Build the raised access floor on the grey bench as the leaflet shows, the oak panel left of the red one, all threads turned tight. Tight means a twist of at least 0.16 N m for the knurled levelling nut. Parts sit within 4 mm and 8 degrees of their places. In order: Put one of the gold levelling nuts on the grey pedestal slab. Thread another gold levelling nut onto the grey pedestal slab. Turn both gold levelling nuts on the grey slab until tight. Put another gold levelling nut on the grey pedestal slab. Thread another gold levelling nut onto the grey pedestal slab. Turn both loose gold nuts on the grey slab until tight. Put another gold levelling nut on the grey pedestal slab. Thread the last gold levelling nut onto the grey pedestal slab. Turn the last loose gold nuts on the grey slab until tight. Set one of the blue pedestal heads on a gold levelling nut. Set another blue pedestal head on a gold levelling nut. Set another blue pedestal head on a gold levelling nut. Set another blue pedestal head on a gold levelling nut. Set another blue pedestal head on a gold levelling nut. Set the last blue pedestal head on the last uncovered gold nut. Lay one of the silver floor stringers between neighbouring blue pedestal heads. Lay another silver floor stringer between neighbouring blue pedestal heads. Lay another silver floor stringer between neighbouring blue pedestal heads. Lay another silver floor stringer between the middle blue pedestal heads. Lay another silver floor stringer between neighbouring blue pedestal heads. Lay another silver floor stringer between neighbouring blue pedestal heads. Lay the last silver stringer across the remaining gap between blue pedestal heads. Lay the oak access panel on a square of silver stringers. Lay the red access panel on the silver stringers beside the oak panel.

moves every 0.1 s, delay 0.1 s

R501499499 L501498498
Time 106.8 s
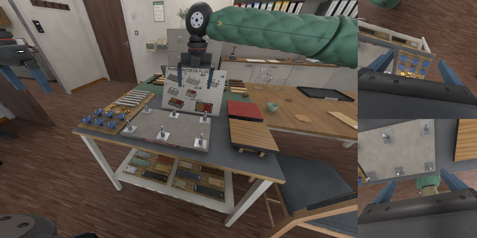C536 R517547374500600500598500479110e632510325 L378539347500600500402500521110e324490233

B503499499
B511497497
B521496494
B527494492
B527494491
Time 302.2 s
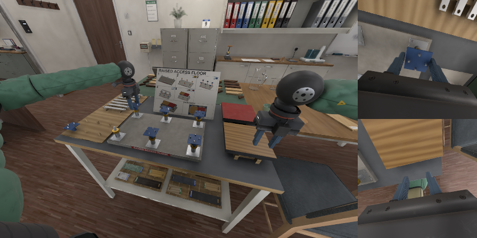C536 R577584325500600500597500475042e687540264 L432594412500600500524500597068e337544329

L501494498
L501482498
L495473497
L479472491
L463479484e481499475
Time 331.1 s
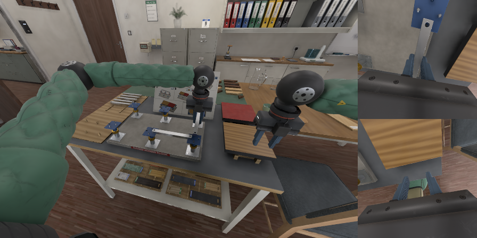C536 R577584324500600500597500475042e686539264 L523590366500600500597500476017e397535371

L499502499
L499501499
hold
L499499499500500500500
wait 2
L499500500500500500510
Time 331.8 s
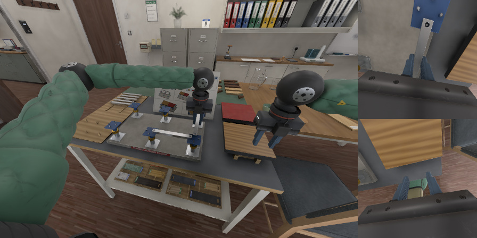C536 R577584324500600500597500475042e686539264 L523591366500600500597500476017e397536371

hold
hold
hold
L499495499
L499483499
L495473501500499500500
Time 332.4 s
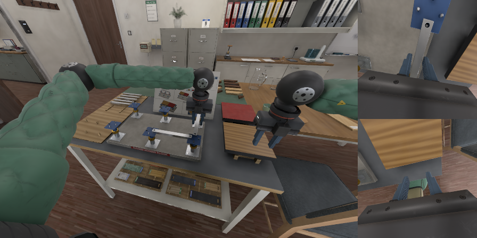C536 R577584324500600500597500475042e686539264 L523591366500600500597500476027e397536371

L480472511500494500500e483489492
L464478521500488500500e467492486
L455486527500486500500
L453493528500486500500
L452497530500486500500
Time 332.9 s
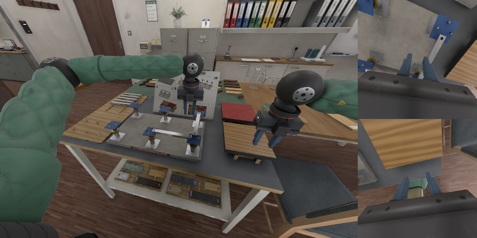C536 R577584324500600500597500475042e686539264 L510580374500600500599500490027e385531365

L452498530500486500500e464506481
L452498529500486500500e468504481
L453498528501486500500e469506481
L452499529501486500500e473507482
L452499529500486500500e476507483
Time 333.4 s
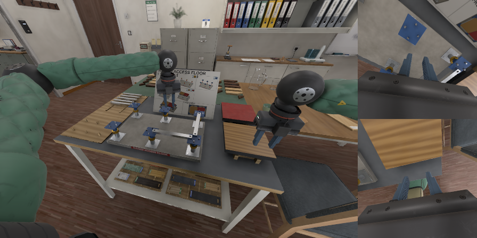C536 R577584324500600500597500475042e687539263 L485580390500600500599500516027e365534354

L451499530500485501500e476508483
L452499530500486501500e480507485
L453499529501486500500e482505485
L453498529501486500500e485505487
L452498529500486500500e486507488
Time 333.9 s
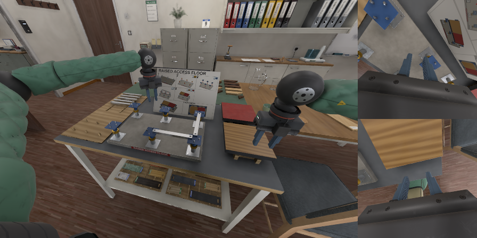C536 R577584324500600500597500475042e687539263 L461580406500600500591500541027e351537344

L454498529500486500500e490505491
L454499529501486501500e492502492
L453498530501486501500
L454498529501486501500
L452499529500485500500
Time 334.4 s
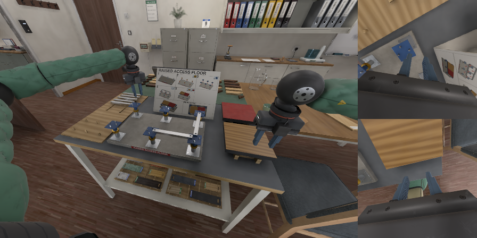C536 R577583324500600500597500475042e687539264 L433579424500600500576500565027e342539335

L453499529500486500500e498501498
L453499530501486501500
L454500529501486501500
L454504528501486500500
L456510528501486500500e504504505
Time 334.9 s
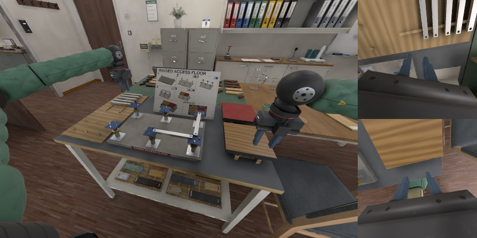C536 R577583324500600500597500475042e687539264 L410580438500600500558500581027e341540333

L458518527500486501500e507503508
L465528522500486501500
L473536517501486501500
L484536509501486501500
L494531504501487500500
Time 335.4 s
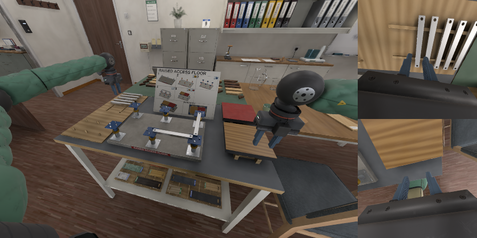C536 R577584324500600500597500475042e687539263 L389593451500600499535500594027e341544334

L499526500501492500500
L501524499
L501521499e506507508
L501518499e506504507
L501513499
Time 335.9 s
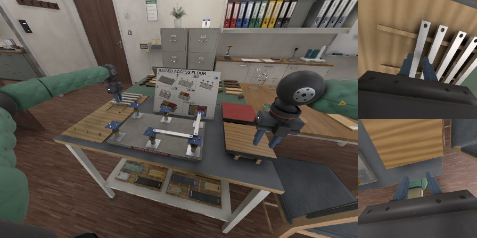C536 R577584324500600500597500475042e687539263 L388608453500600500524500597027e341549335

L501507498
L501501498
hold
hold
hold
